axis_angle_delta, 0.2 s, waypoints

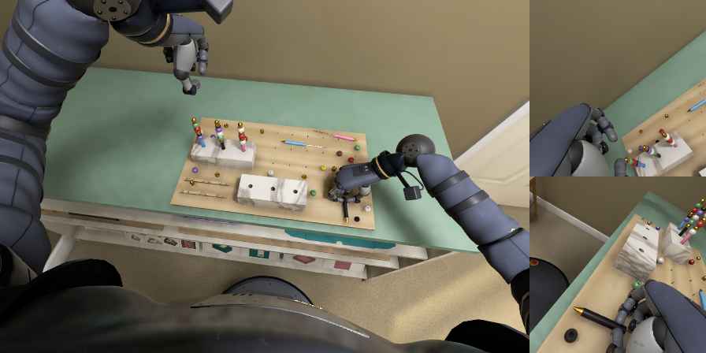R 415 -169 6, -19 0 -98, 0 100 0, 0, tips 18 35 105, 19 55 107, 6 43 68, -10 40 61, -21 40 55. L 459 180 328, 0 0 -100, -100 0 0, 12, tips 17 -27 107, 18 -66 107, 6 -43 75, -10 -40 66, -21 -39 60. Base. Head 8 60. Camera 116 10 611, 50 7 -86, 14 -99 0

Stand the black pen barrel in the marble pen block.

right position: 0.0 0.2 1.6; rotation: 0.18 -0.98 0.02 0.5; gripper: 0.0; thumb: 0.1 0.9 -0.4; index: 0.1 -0.8 -0.4; middle: 0.0 0.0 -0.2; ring: 0.0 0.0 -0.2; little: 0.0 0.0 -0.2
left position: 0.0 0.0 0.0; gripper: 1.2; thumb: 0.0 -0.1 0.0; index: 0.0 0.0 0.0; middle: 0.0 0.0 0.0; ring: 0.0 0.0 -0.1; little: 0.0 0.0 0.0
base: 0.0 0.0 0.0
